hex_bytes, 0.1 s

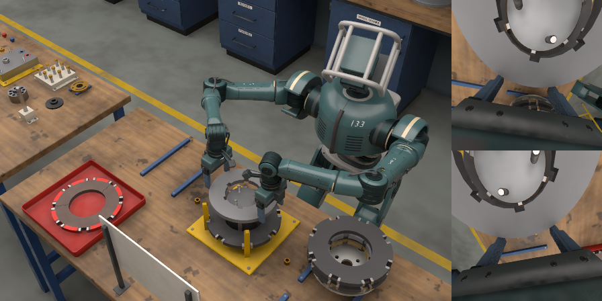R -70 1302 1278, -2 100 2, -66 0 -75, 90. L 110 1304 1121, 4 100 -2, 66 -1 75, 90. Base. Camera 1490, -2 68 74, 100 3 0

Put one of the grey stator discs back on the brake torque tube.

7FF7FE86C80080080030D8027FF86F7FE7F980030D800800800
